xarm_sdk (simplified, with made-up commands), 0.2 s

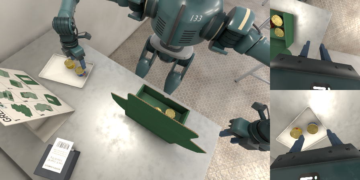R 397 -385 112, 9 -2 -100, 22 98 0, 78. L 422 374 181, 1 0 -100, 8 100 0, 34. Base. Camera 646 51 670, -41 -15 -90, -47 88 6
right.set_servo_cartesian([396.9, -384.9, 111.8, 179.8, 5.0, 167.4])
right.set_gripper_position(601)
left.set_servo_cartesian([422.5, 374.0, 181.0, 179.8, 0.3, 175.6])
left.set_gripper_position(265)
base.move(0.0, 0.0, 0.0)

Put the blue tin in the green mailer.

right.set_servo_cartesian([397.4, -395.2, 110.7, 179.9, 5.0, 166.8])
left.set_servo_cartesian([422.6, 374.1, 180.9, 179.8, 0.3, 175.6])
